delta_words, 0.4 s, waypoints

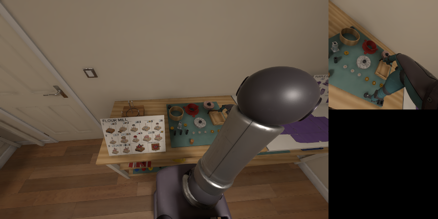R 381 562 412, 0 100 0, -8 0 100, 96, tips 15 -12 123, 24 105 124, 6 106 125, -10 41 75, -22 38 72. Base. Camera 849, 0 76 65, 100 0 0

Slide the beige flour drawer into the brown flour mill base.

R left 13 up 1 away 4 close 11t500512501i500485501m500488500r500499491l501501488 B500501500
